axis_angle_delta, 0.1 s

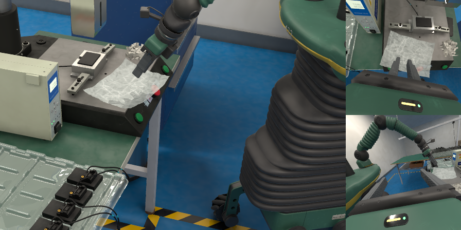R 341 -247 1024, 17 98 -7, 99 -17 0, 110. L 674 54 919, 37 -31 -87, -64 -77 0, 24. Camera 931 1366 1689, -22 -79 -57, -97 22 6

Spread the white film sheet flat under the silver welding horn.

right position: 0.0 0.1 0.0; rotation: -0.54 -0.74 0.40 0.1
left position: 1.7 -3.7 -1.3; rotation: 0.60 0.71 -0.36 6.9
